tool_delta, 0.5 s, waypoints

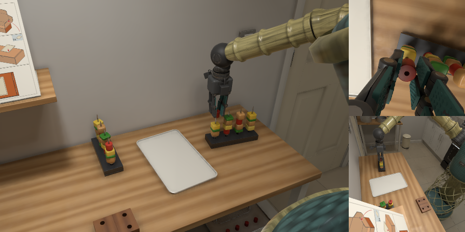R 173 649 1023, 0 100 0, 96 0 29, 22. Base. Camera 814, 0 55 83, 100 -1 0

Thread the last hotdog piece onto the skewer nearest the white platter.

R500501535500500500498 B500500500
